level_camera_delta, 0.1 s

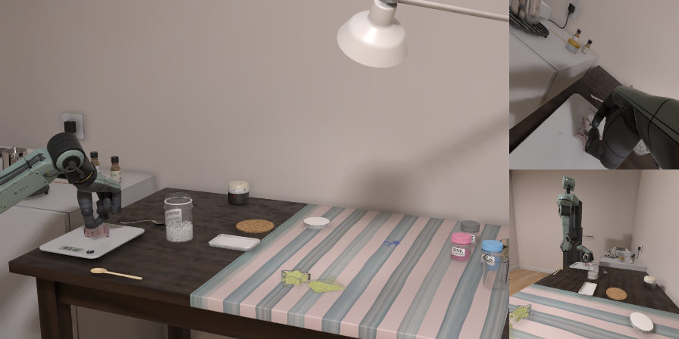R -389 558 1689, 3 100 8, 34 -8 94, 0, tips 22 44 129, 25 65 131, 8 54 79, -14 51 70. Camera 600, 0 24 97, 100 1 0

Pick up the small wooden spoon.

R500500500500500500506t500495500i499508500m500501504r500499506
